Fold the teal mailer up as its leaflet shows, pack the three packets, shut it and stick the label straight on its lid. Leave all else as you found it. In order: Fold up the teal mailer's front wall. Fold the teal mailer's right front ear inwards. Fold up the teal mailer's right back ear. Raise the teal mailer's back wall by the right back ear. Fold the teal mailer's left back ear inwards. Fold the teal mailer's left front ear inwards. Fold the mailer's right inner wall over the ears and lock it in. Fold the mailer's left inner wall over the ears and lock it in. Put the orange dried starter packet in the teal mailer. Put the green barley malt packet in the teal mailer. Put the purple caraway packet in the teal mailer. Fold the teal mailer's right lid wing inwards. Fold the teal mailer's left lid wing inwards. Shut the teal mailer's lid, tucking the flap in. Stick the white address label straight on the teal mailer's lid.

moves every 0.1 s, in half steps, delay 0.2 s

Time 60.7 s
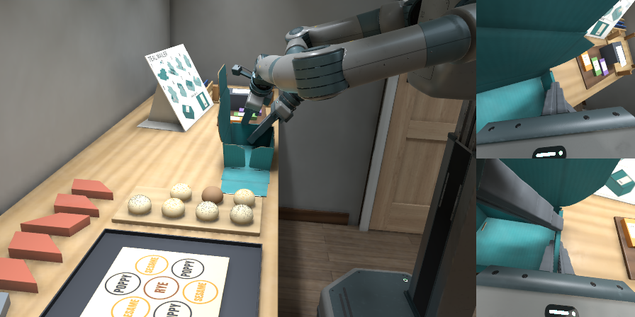C522 R516619586438578505507500600009e561544664 L511603585480578559521445581000e544538465

L499550498
R499530498 L501528489
R499518498 L505496475
R499508498 L510470445484498496500e499454469
R500496500 L512444417480496498500e499428456
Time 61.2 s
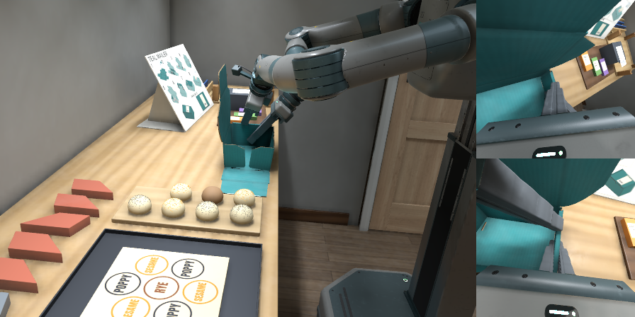C522 R516620586438578505507499600009e561544664 L511603585480578559521445581000e544538465

R501494502 L514442389474494496500e505420442
R504492505 L515468370469494495500e513434440
R504494507 L513488360469494493500e519442438
R504496507 L510500355467494494500
R502500508 L507504353466494492500
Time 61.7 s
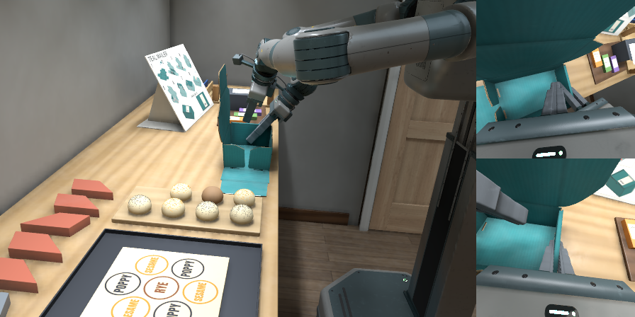C522 R516619586439579504507500600009e561543664 L512597570481586548518455587000e545527454

R502500508 L507504353466494492500
R502510506 L507504353466492492500
R503520503 L507504353466492492500e527464450
R502528501 L506512356467496489500e524470457
R504534501 L501524360471500486500e524484463
